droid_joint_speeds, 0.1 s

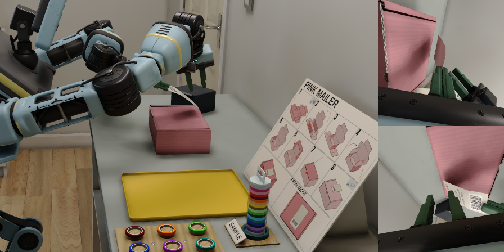R joints 147 15 -77 62 100 -87 -40, 668 -34 178, 25 37 -89, -97 3 -26, 28. L joints 150 21 -91 120 42 -90 7, 579 15 161, 92 -11 -37, 37 0 93, 0. Torso joints 199. Base. Camera 330 -1576 599, 19 92 -33, 98 -19 5

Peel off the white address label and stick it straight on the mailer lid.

[-0.03, 0.01, -0.01, 0.03, -0.01, 0.02, 0.01, 0.74, -0.19, -0.32, -0.42, 0.14, -1.07, -0.09, 0.39, 1.00, 0.012, 0.000, 0.000, 0.00]
